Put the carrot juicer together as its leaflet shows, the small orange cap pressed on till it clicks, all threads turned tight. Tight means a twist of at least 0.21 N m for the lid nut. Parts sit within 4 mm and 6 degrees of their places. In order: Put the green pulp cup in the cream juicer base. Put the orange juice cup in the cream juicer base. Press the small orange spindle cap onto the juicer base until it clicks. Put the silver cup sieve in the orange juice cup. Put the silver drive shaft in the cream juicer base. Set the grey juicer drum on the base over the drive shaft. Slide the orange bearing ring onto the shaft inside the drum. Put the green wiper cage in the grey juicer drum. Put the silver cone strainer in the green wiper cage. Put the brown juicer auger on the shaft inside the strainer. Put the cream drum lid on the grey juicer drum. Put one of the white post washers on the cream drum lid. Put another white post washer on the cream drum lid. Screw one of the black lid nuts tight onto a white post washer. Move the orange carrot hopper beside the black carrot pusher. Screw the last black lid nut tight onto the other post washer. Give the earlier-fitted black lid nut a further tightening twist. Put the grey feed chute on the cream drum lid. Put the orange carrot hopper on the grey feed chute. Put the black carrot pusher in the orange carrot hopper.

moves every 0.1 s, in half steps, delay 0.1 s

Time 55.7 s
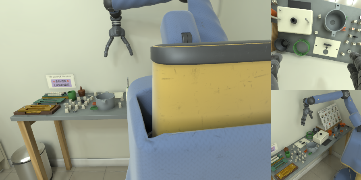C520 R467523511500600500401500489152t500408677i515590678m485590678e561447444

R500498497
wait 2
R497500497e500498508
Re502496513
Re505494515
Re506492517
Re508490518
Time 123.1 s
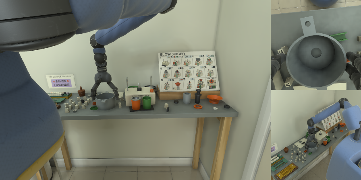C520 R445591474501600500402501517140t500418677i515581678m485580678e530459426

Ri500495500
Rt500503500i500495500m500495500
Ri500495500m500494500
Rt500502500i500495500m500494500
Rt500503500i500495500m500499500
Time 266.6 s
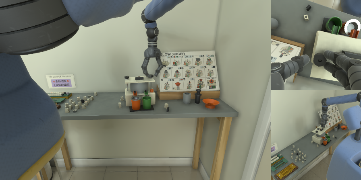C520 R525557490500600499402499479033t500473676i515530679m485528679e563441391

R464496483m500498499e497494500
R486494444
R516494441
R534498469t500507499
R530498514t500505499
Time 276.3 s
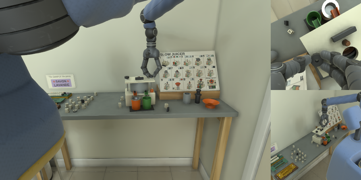C520 R523557488500600500411500547019t500479676i515519677m485521678e563442390

R499496499500506500500
R497496497500528500500
R497496497500552497500e500512506
R497496497500566497500
R497496497500564500500
R499496499500542500500
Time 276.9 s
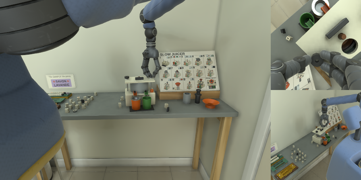C520 R523557487501600500430501571018t500479676i515518677m485521678e564443391

hold
hold
hold
R499496499500528500500e492478500
R499496499501556501500
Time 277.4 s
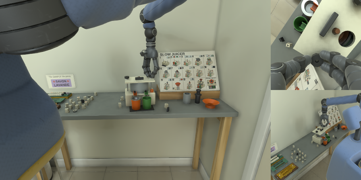C520 R523557487500600500444501583018t500479676i515518677m485521678e564445391

R499496499501568499500e499500501
R499496499501564499500
R499496499500542500500
Ri500492497m500482493
hold
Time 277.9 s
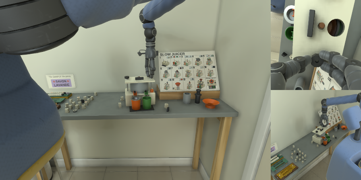C520 R522557487500600500487500599017t500479676i515517677m485521678e564444390

hold
R501496499501538499500e497498503
R499496499501566499500e492484503
R500496497500554500500
hold
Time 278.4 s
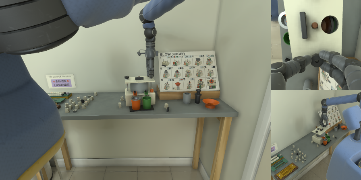C520 R522557487500600500511500599018t500479676i515516677m485522678e563442390

hold
hold
Rt500509497i500496499m500490497
Rt500499500i500499500m500499500
Rt500498500i500501500m500501500
Rt500498500i500503500m500502500
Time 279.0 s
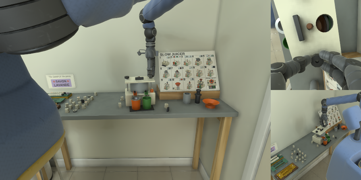C520 R522557487500600500519500598019t500478676i515517677m485523678e563442390

Rt500497500i500504500m500503500
Rt500495500i500508500m500505500
Rt500495500i500509500
R499496499i500509500m500502499
Ri500507501
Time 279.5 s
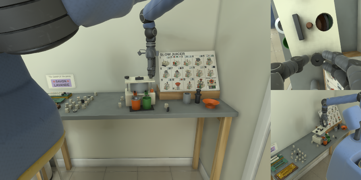C520 R523557487500600500521500598032t500472676i515525677m485528679e564442390

Ri500501501
R496486499
R497466497i500497500
R489456498501488499500t500498501i500499500m500502501
R476462497499464499500i500501500e485474505
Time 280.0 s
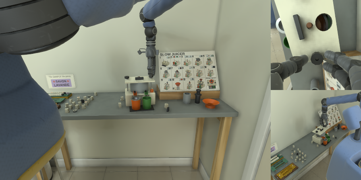C520 R523554487500600500520500598035t500471676i515529678m485528678e563441390

R466476496499444499500i500501500m500501500e478474512
R462486497499436499500e479480514
R462494497500434500500e482486514
R462494497500434500500
R462496495500436500500
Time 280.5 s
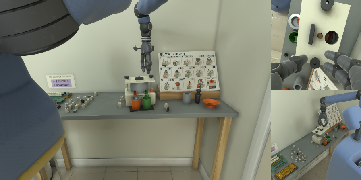C520 R515549487501600500474500597038t500469677i515529678m485529678e559434391

R462496495499436501500
R462494497497434500500e477484517
R460494499499434499500e474480517
R459494498500434500500e477480514
R460494496500434500500
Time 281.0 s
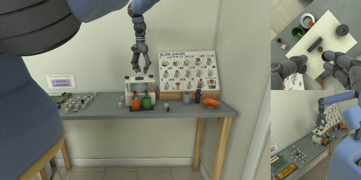C520 R506549486501600500424501565038t500469677i515529678m485529678e553429394

R462496495500436500500
R460496496500436500500
R462494497500434500500e475484515
R462494497500434500500e475484515
R459496498500434500500e489510517
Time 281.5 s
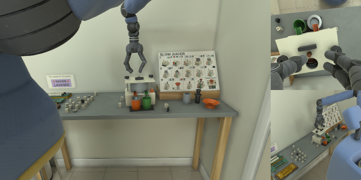C520 R496548486501600500401501511038t500469677i515529678m485529678e548424397

R460502496497434500500e494520519
R463506496499436501500e485508519
R462510497500436500500
R463512496500442500500
R469510496500454500500
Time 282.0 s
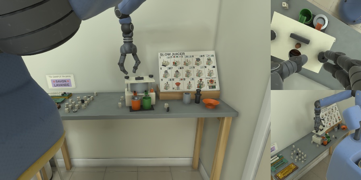C520 R487550485501600500411500454038t500469677i515529678m485529678e543423401

R480510498500470500500e502524513
R491516498500486500500e515540511
R499524499e515540511
R499524499
R496518499
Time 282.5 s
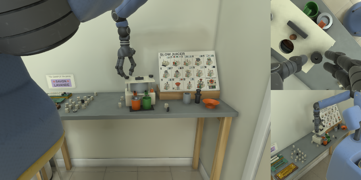C520 R483554485501600499425500434038t500469677i515529678m485529678e543428404

hold
hold
hold
hold
hold
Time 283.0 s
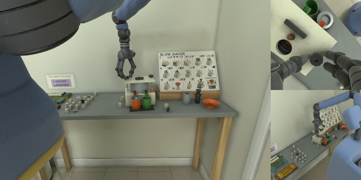C520 R482557485501600499425500434038t500469677i515529678m485529678e543430405

hold
R497500500
hold
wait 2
R497496497501500501500
Rt500505500i500495500m500496500
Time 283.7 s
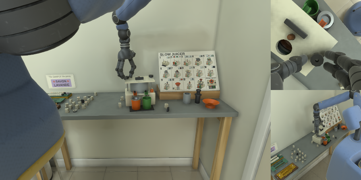C520 R483557485501600499425500434038t500469677i515529678m485529678e543430405

R499498499t500506500
R499498499t500506500i500495500m500496501
Rt500506500i500495500m500496501
Rt500506500i500495500m500495500
Rt500501500i500495500m500494500
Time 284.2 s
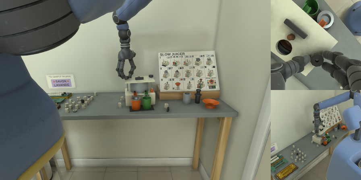C520 R483558485500600500425500434026t500476677i515524678m485525679e544430404

Ri500500499m500494499
Rt500506498i500496499m500497499
Rt500515495i500490497m500492497
Rt500521492i500485495m500487495
R497496497501506499500t500517494i500488496m500489496
R497496497501536499500i500487496m500489496
R497496497500570500500t500519492i500486495m500487495
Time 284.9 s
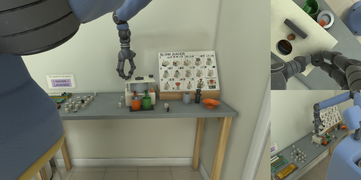C520 R483558485500600500424500435020t500479677i515522678m485521678e544430404

R497496497501586501500t500521491i500484494m500485494e514528502
R498498496501584501500
R497496497500554500500t500521491m500484494
R496496499500522500500
hold
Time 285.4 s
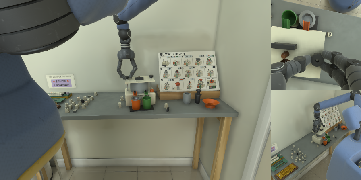C520 R483558485500600500400500491020t500479677i515522678m485521678e547436404

hold
R497496497500528500500
R497496497500554500500e504514504
R497496497500568500500
R496496496501564499500
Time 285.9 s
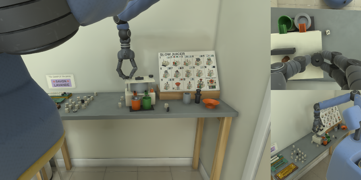C520 R483558485500600500401500511020t500479677i515522678m485521678e548437404

R497496497501542499500
R496496499
hold
hold
R496496499499536501500e500508503
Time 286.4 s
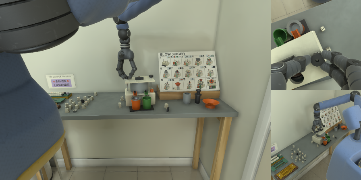C520 R483558484501600500408501540020t500478677i515521678m485521678e549439405

R496496496499566501500e500502500
R496496499499552501500
R496496499500522500500
hold
Ri500488496
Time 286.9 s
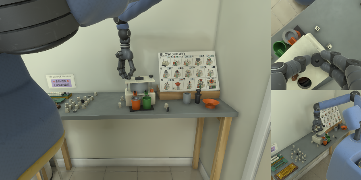C520 R483558484500600499425501566019t500479677i515519677m485521678e549439405

hold
R497496500500504500500
R497496500501528501500
R497496500501552501500e508516500
R497496500500566500500e497494500
R497496500500564500500e490484502
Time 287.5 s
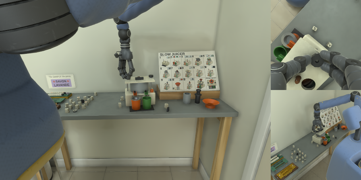C520 R482558484500600500439500579018t500479676i515518677m485521678e550441405

R497494500501542499500
hold
Ri500491496m500482493
hold
Rt500516494i500493497m500486495
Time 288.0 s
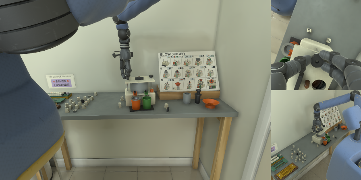C520 R482558484500600500464500593018t500479676i515517677m485522678e548438405

Rt500505498i500498499m500495498
Rt500499500i500501500m500501500
Rt500498500i500502500m500502500
R501496501500502500500t500497500i500503500m500503500
Rt500497500i500504500m500504500
Rt500494499i500509500m500504500
Rt500495500i500509500
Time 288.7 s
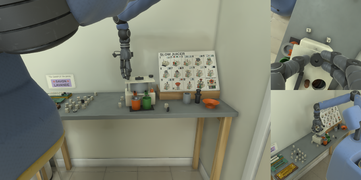C520 R482558484500600500465500594026t500475677i515521678m485525678e548438405

Rt500497500i500508500
Ri500502500
R497494497
R497476497
R503458497500498500500t500495500i500503501m500505500e500478489
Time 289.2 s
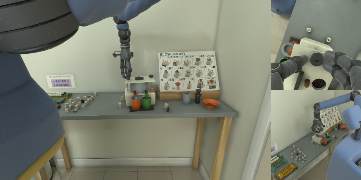C520 R482557484500600500465500594035t500471677i515529678m485528678e549438404

R530450497500484500500t500488500i500511501m500512500
R563456493500466500500t500489500i500510500
R593474490500454500500
R607492490500446500500t500498500e539490452
R611498491500442500500
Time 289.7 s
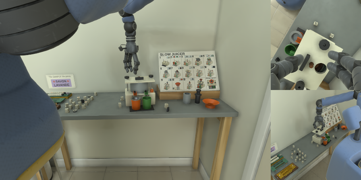C520 R495548483500600500447500585057t500459677i515538678m485539678e554432396

R611496491500442497500
R610496490500442497500e531498460
R611498488500442497500e527496462
R613502489500442497500e524500465
R610512490501444499500e521504471
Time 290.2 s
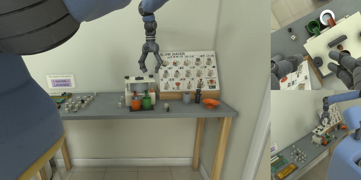C520 R525548481499600500411499546058t500459677i515539678m485540678e563430384

R603530491500446500500e529532480
R597548492500450497500e533552487
R594562492500452497500e536568490
R592562492501452499500e534568490
R590562490501452499500e527558492
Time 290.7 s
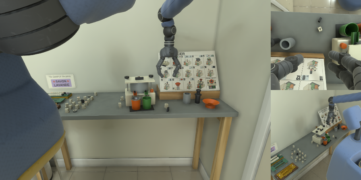C520 R552558480499600499400499500058t500459677i515539678m485540678e571438377

R592562489501452499500e525562493
R590558490501452499500e521562498
R587558491501454499500e521566495
R568544494503464497500e513550501
R546532494501474499500
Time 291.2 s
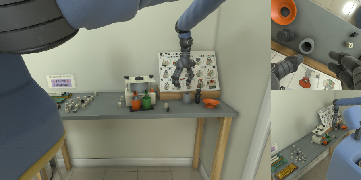C520 R577575478499600499409498458058t500459677i515539678m485540678e578453374

R520512496
R504500498500496497500
hold
R496496499501500499500
hold
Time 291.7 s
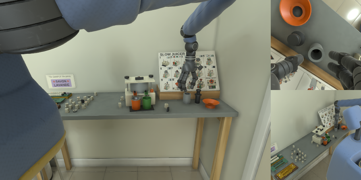C520 R583580478500600499415499448058t500459677i515539678m485540678e578456375

hold
R499496499
hold
R499504499
R499520499
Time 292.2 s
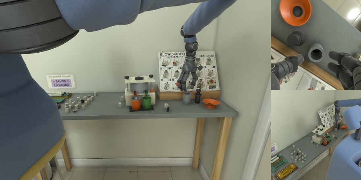C520 R583580478500600500415500448058t500459677i515539678m485540678e579456374

R499536499500498500500e505546510
R496546499e506554508
R497544497
R496530499
R497514497
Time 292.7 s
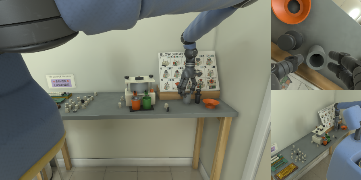C520 R584590478500600499415499447058t500459677i515539678m485540678e580464375

hold
R499496499
Rt500504500i500496500m500495500
Rt500505500i500495500
Rt500505500m500495500
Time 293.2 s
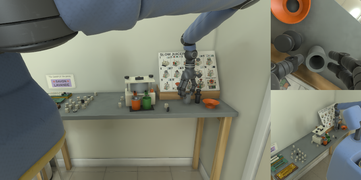C520 R584592478500600500415500447054t500461677i515538678m485538678e580465375

Rt500505500i500495500m500494500
Rt500505500i500495500m500494500
Rt500505500m500494500
Rt500501500i500496500m500499500
Rt500503499i500499500m500497499
Rt500509498i500495499m500493498
Rt500515496i500491498m500489497
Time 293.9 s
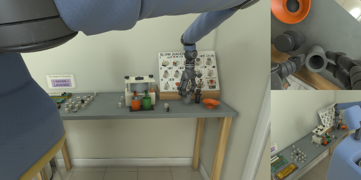C520 R584592478500600500415500447042t500467677i515531678m485531678e580465375

Rt500516495i500489497m500487496
R497488497i500488497m500486496
R497478497
R496466499
R496460499t500515496
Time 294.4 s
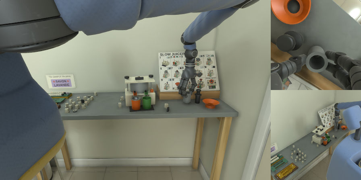C520 R584589478500600500415500447039t500469676i515530678m485531678e580465375

R499462499
R499472499
R497482500
hold
hold
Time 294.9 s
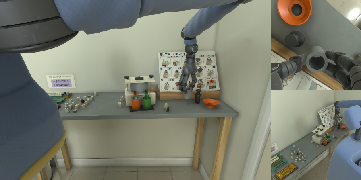C520 R583583478500600500415500447039t500469676i515530678m485531678e580462374

R497496497
hold
hold
hold
R497494497
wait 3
R483484501
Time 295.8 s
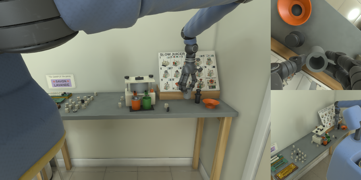C520 R583583477500600500415500447039t500469676i515530678m485531678e580462374

R465468506500502500500
R444446511500504500500e488476513
R428434516500504500500
R419424518500504500500
R417424516499506501500
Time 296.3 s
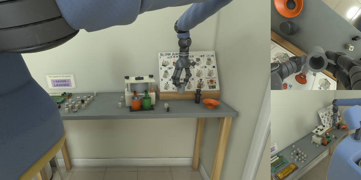C520 R571572480500600500414500449039t500469676i515530678m485531678e579456375

R417424516499506501500
R416424518499504501500e467450530
R416424518499504501500e460436531
R416420518500506500500e460442531
R414422516500506500500e457444532
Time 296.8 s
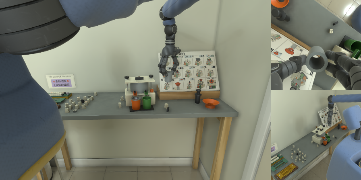C520 R550553485499600500412499453039t500469676i515530678m485531678e572444380

R416426518499504501500e452440532
R410440518499504501500e452454537
R403458520499506501500e456476542
R396478521499508501500e458492549
R393494524500506500500e450484552
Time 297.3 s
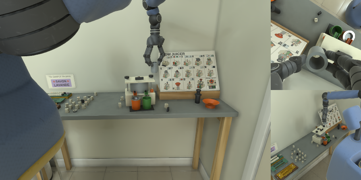C520 R527538490499600499409499458039t500469676i515530678m485531678e561431387

R396514521500506500500e447484552
R403528520500506500500e454500550
R428534513e471518541
R455530508500502503500e486522528
R479514502e496516513
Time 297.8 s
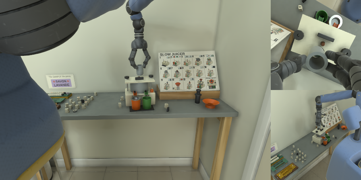C520 R504544495500600499407499462039t500469676i515530678m485531678e548428399

R491502498
hold
hold
R496508499500500497500
R494518500
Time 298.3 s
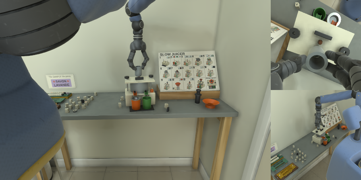C520 R502545495499600499407498463039t500469676i515530678m485531678e548429400

R496522499
R499516499
hold
Ri500489497m500488498
R496506499
